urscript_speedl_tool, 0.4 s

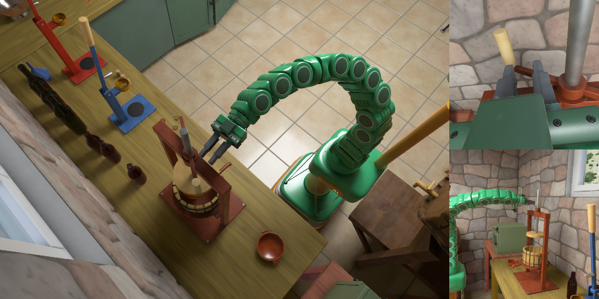R -48 804 324, -63 16 -76, -77 0 64, 24. Camera 2294, 0 92 40, 100 0 0

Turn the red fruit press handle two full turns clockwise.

speedl(in_tool([-0.026, 0.204, -0.086, 0.06, -0.03, -0.01]), a=5)
rq_move(227)
